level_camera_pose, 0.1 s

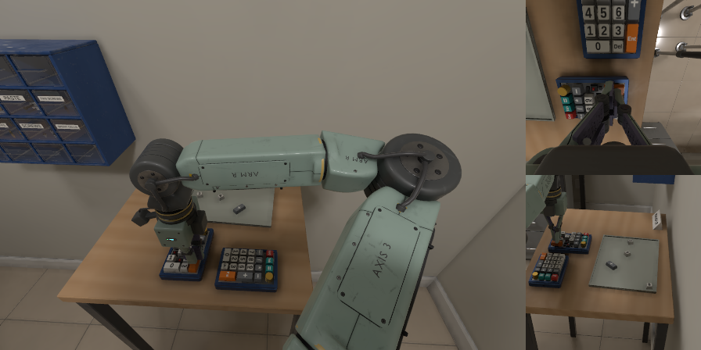R -157 451 279, 0 100 0, -5 0 -100, 0. Base. Camera 510, 0 62 78, 100 0 0
R461613320500600500495500400000 B500500500

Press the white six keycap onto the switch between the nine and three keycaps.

R464611325500600500495500400021
